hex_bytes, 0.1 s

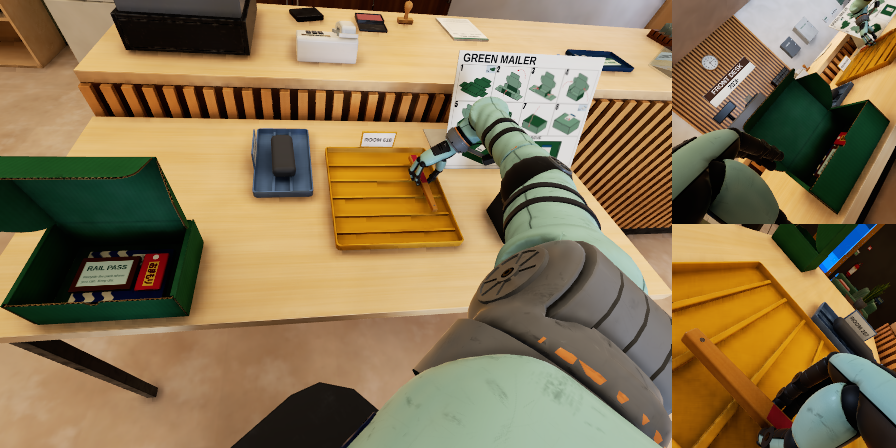R 275 538 576, 0 100 0, -99 0 -11, 14, tips 13 25 104, 17 51 106, 3 52 105. L -470 372 8, 10 92 38, -23 40 -89, 81, tips 13 10 103, 17 -89 104, 3 -89 105. Base. Head -41 46. Camera 1355, 7 79 61, 100 -9 0

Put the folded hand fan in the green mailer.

85685470D7FA7F187DFFF800800800800800800800800800800800800800800800000800800800800800800800800800800800800800800
